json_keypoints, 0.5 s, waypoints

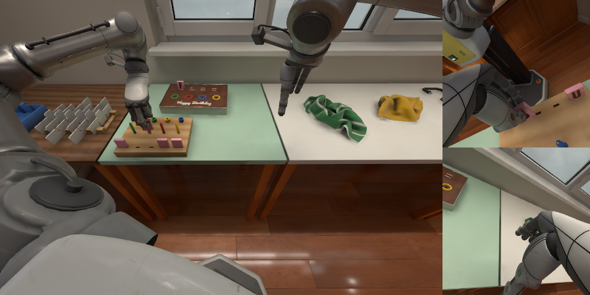R 559 54 247, 0 0 -100, 100 0 0, 104, tips 9 -10 133, 25 112 135, 7 113 135, -11 113 131. L 405 462 138, 0 0 -100, 84 55 0, 7, tips 17 -39 134, 25 -62 135, 7 -62 135, -11 -45 62. Base. Camera 126 37 486, 60 29 -74, 43 -90 0
{"right": {"points": [559.7, 54.0, 366.9, 497.6, 53.7, 247.0, 621.3, 53.7, 246.7], "thumb": [8.8, -10.0, 133.1], "index": [24.9, 112.2, 134.9], "middle": [6.5, 112.7, 135.3], "ring": [-11.4, 113.1, 131.3]}, "left": {"points": [405.6, 461.6, 257.6, 416.6, 468.9, 137.6, 394.0, 454.1, 137.7], "thumb": [16.6, -38.6, 134.0], "index": [25.5, -61.8, 135.2], "middle": [6.7, -61.7, 135.0], "ring": [-10.7, -44.6, 62.4]}, "base": [0.0, 0.0, 0.000]}

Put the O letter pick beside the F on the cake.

{"right": {"points": [559.7, 54.0, 366.9, 497.5, 53.6, 247.2, 621.2, 53.6, 246.7]}, "left": {"points": [454.6, 471.6, 271.6, 460.3, 479.5, 151.6, 448.5, 463.3, 151.7], "thumb": [17.7, -53.9, 128.7], "index": [23.6, -54.5, 132.3], "middle": [6.1, -54.1, 131.4], "ring": [-10.7, -47.1, 60.3]}, "base": [0.2, 0.1, 0.000]}
